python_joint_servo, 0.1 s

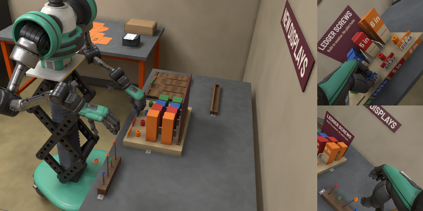R joints -17 38 41 119 66 -71 -20, 402 -443 1053, 24 5 -97, 95 20 25, 65, tips 15 6 125, 21 87 126, 4 87 125, -12 87 122, -27 89 109. L joints 2 12 -43 108 -18 -65 32, 406 9 843, 15 7 -99, -96 26 -12, 0, tips 16 -41 124, 22 -55 126, 3 -52 124, -12 -48 121, -28 -50 109. Torso joints 361. Base. Camera 764 -1321 1804, -15 81 -56, 97 22 5
right.servo_j([-0.298, 0.672, 0.714, 2.083, 1.151, -1.232, -0.342])
right.gripper.move(0.065)
right.move_thumb(0.015, 0.006, 0.125)
right.move_index(0.021, 0.087, 0.126)
right.move_middle(0.004, 0.087, 0.125)
right.move_ring(-0.012, 0.087, 0.122)
right.move_little(-0.027, 0.089, 0.109)
left.servo_j([0.043, 0.216, -0.743, 1.887, -0.313, -1.130, 0.562])
left.gripper.move(0.000)
left.move_thumb(0.016, -0.041, 0.124)
left.move_index(0.022, -0.055, 0.126)
left.move_middle(0.003, -0.052, 0.124)
left.move_ring(-0.012, -0.048, 0.121)
left.move_little(-0.028, -0.050, 0.109)
torso.move(0.361)
base.move(0.000, 0.000, 0.000)

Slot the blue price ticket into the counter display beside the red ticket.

right.servo_j([-0.297, 0.673, 0.713, 2.082, 1.151, -1.232, -0.342])
right.gripper.move(0.066)
right.move_thumb(0.015, 0.006, 0.124)
right.move_index(0.021, 0.086, 0.126)
left.servo_j([0.032, 0.240, -0.706, 1.889, -0.233, -1.076, 0.564])
left.move_thumb(0.016, -0.072, 0.108)
left.move_index(0.019, -0.032, 0.114)
left.move_middle(0.005, -0.046, 0.122)
left.move_ring(-0.011, -0.044, 0.119)
left.move_little(-0.028, -0.051, 0.109)
